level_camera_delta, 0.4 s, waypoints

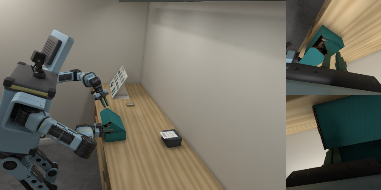R -142 804 1135, 95 8 31, -31 2 95, 2. L -223 732 1361, 47 86 -17, 66 -21 72, 16. Base. Camera 1754, 4 41 91, 99 -10 0

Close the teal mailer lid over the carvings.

R501502500500500501498 L523480464516535541542 B500500500
